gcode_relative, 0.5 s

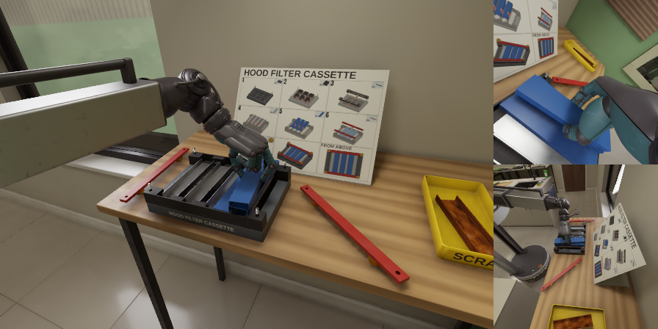R 697 -451 93, -1 -6 -100, -19 -98 6, 39, tips 15 18 122, 24 72 123, 7 72 122, -8 29 67, -16 30 59. Base. Camera 173 -515 425, 85 13 -50, 12 -99 -6

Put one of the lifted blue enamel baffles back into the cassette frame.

G91 G1 X7.7 Y26.8 Z23.3 A0.1 B0.4 C-1.8 S24.2
M100 (ring) 0.1 0.4 -1.9
M100 (little) -0.7 0.9 -0.8
